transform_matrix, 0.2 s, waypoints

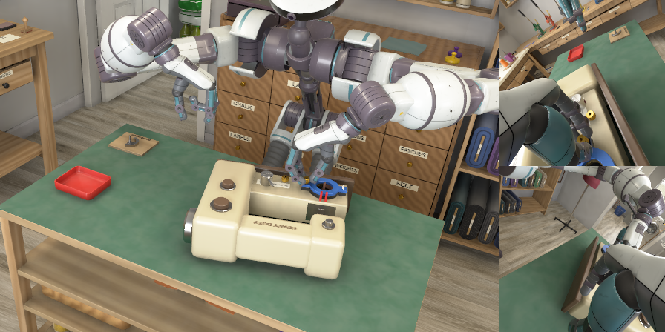R 690 -91 213, 0 0 -100, -27 96 0, 26, tips 21 26 153, 22 90 154, 9 54 93. L 698 235 137, -1 -1 -100, -39 92 -1, 7, tips 22 -42 152, 34 -68 155, 9 -71 154. Base. Camera 1873 537 874, -80 -31 -52, -41 91 8
right matrix: -0.963 -0.269 0.005 0.690 -0.269 0.963 0.000 -0.091 -0.004 -0.001 -1.000 0.213; gripper: 0.026; thumb: 0.021 0.026 0.153; index: 0.022 0.090 0.154; middle: 0.009 0.054 0.093
left matrix: -0.923 -0.386 -0.009 0.698 -0.385 0.923 -0.011 0.235 0.013 -0.007 -1.000 0.137; gripper: 0.007; thumb: 0.022 -0.042 0.152; index: 0.034 -0.068 0.155; middle: 0.009 -0.071 0.154
base: 0.000 0.000 0.000

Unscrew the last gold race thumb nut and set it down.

right matrix: -0.966 -0.260 0.006 0.690 -0.260 0.966 -0.005 -0.091 -0.005 -0.006 -1.000 0.212; index: 0.022 0.090 0.155; middle: 0.008 0.054 0.094
left matrix: -0.753 -0.658 0.012 0.700 -0.658 0.753 -0.012 0.237 -0.001 -0.017 -1.000 0.137; gripper: 0.000; thumb: 0.022 -0.053 0.149; index: 0.032 -0.060 0.152; middle: 0.008 -0.065 0.152
